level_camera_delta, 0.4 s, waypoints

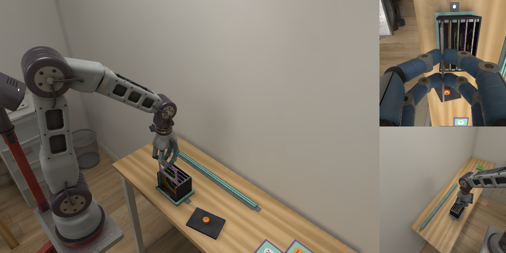R -98 752 807, -1 100 -1, 72 1 69, 0, tips 18 -7 145, 18 6 145, -18 6 144, -18 -7 145. Camera 1767, 0 58 81, 100 1 0

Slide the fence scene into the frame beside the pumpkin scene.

R500530500500500500501t500516491i500477487m500477487r500523486
